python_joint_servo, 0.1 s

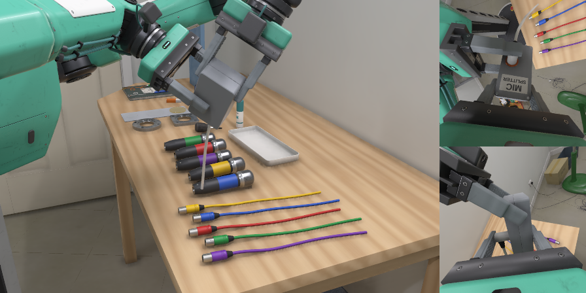R joints 107 -2 -86 108 -129 91 -53, 515 189 329, 79 25 -56, -5 -89 -46, 71. L joints 115 39 -98 86 -38 97 159, 550 157 355, -39 -38 -84, 85 20 -49, 64. Torso joints 575. Camera 893 -409 535, -48 78 -40, 85 52 0
right.servo_j([1.875, -0.028, -1.507, 1.881, -2.248, 1.582, -0.923])
right.gripper.move(0.071)
left.servo_j([2.004, 0.686, -1.711, 1.505, -0.668, 1.693, 2.784])
left.gripper.move(0.064)
torso.move(0.575)

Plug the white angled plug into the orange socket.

right.servo_j([1.876, -0.030, -1.508, 1.881, -2.247, 1.584, -0.925])
right.gripper.move(0.031)
left.servo_j([2.007, 0.680, -1.713, 1.501, -0.668, 1.700, 2.787])
left.gripper.move(0.054)
